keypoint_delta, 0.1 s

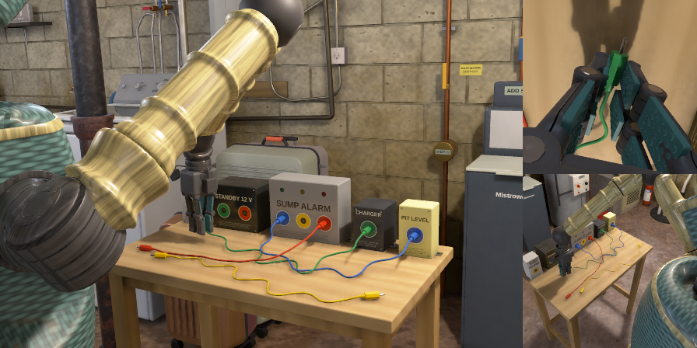R -174 465 1497, -3 100 2, 69 0 72, 13. Camera 507, -1 22 98, 100 5 0

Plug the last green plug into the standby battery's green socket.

R500480502508501516498501486
